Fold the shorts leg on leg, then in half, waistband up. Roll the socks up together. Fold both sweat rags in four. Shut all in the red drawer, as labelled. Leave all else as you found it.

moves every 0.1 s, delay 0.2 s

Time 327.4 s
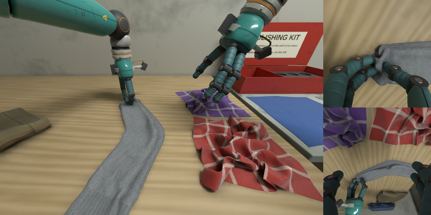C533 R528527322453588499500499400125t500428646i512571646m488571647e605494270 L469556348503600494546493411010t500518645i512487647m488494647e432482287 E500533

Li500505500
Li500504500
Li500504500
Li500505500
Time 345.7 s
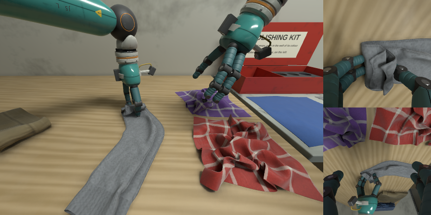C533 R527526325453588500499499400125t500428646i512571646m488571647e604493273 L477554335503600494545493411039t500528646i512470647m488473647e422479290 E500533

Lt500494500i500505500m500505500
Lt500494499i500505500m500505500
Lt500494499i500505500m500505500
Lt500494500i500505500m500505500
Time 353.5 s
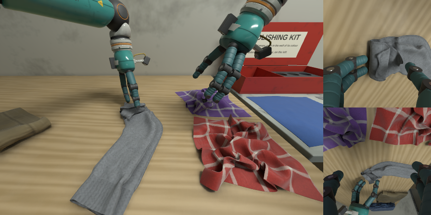C533 R527526325453588500499499400125t500428646i512571646m488571647e604493273 L475548340512596476543473414070t500562648i512475647m488475646e429478291 E500533

L500506500498500499500t500503500
L500506500498500499500t500504499
L500506500498500499500t500504499
L500506500498500499500t500504499
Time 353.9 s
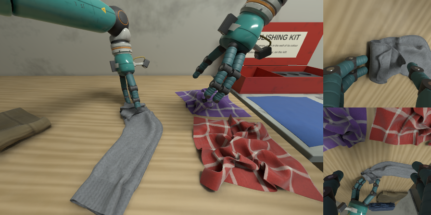C533 R527526325453588500499499400125t500428646i512571646m488571647e604493273 L475550340514595472543468415074t500566647i512475647m488475646e432480291 E500533

L500504500
Lt500503500
Lt500503500
Lt500503499
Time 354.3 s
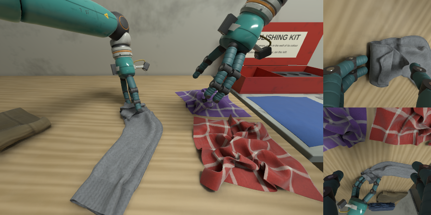C533 R527526325453588500499499400125t500428646i512571646m488571647e604493273 L475552340515594470542466416080t500572646i512475647m488475646e435482291 E500533

Lt500505498
L500500499t500505498
L501501498t500503499
L502501496t500503499
L503501494t500503499
L503500493
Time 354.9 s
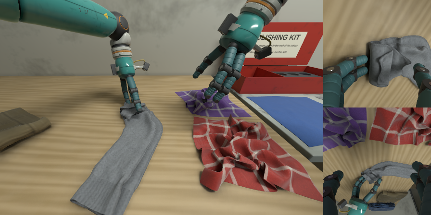C533 R527526325453588500499499400125t500428646i512571646m488571647e604493273 L475552339515594470542466416085t500577645i512475647m488475646e434482291 E500533

L503500493t500503499
L503499494t500503499
L504499494t500504498
L503498494t500504498
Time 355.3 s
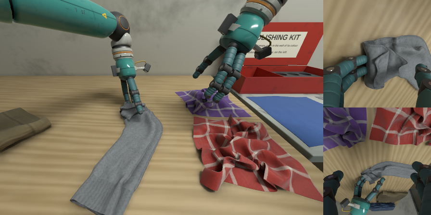C533 R527526325453588500499499400125t500428646i512571646m488571647e604493273 L476552336515594470542466416088t500580643i512475647m488475646e431482291 E500533

L502496495501500501500
L502495496
L503494496
L503494495501500500500
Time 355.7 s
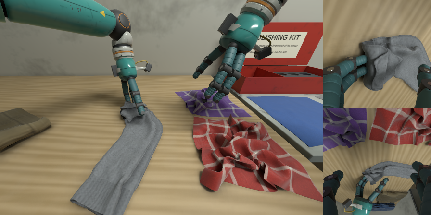C533 R527526325453588500499499400125t500428646i512571646m488571647e604493273 L478551334515594470543467416093t500585641i512475647m488475646e428482290 E500533

L502494495502500501500t500499500
L502495495
L503495495501500501500
L503495495502500501500t500501500
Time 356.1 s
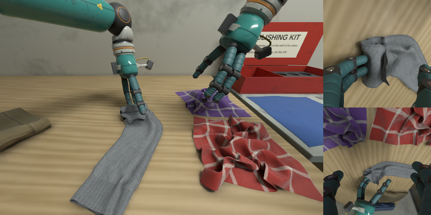C533 R527526325453588500499499400125t500428646i512571646m488571647e604493273 L479549332514595472543469415093t500585641i512475647m488475646e425480290 E500533

L503495495502500501500t500501500
L502497496
L501498497501500500500t500499501
L501499498
